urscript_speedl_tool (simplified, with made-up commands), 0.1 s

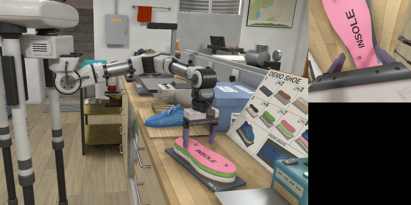R 168 369 830, 1 100 1, -93 1 -36, 91. Base. Camera 445, 1 27 96, 100 -4 0

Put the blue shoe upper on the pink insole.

speedl(in_tool([-0.208, -0.019, -0.045, 0.02, 0.01, 0.95]), a=5)
rq_move(44)
set_base([0.000, 0.000, 0.00])
